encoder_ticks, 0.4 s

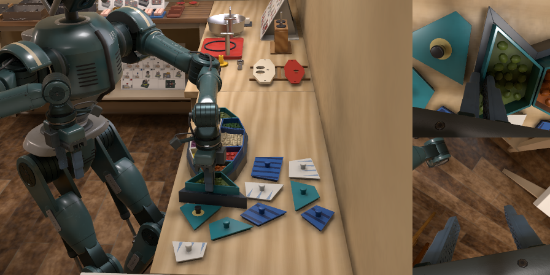R joints 82 83 -70 132 -82 100 -29, 314 -320 181, 0 0 -100, 98 -18 0, 61. L joints 78 -3 -83 55 -105 90 -102, 530 -47 57, 0 1 -100, -36 93 1, 7. Torso joints 362. Base. Camera 1282 -1077 847, -53 72 -45, 82 57 -4
2984,2988,1251,3551,1111,3181,1713,61,2931,2014,1107,2673,855,3069,891,7,362,0,0,2048

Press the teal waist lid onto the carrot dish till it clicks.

2984,2988,1251,3551,1111,3181,1713,61,2942,2016,1112,2680,861,3080,895,17,362,0,0,2048
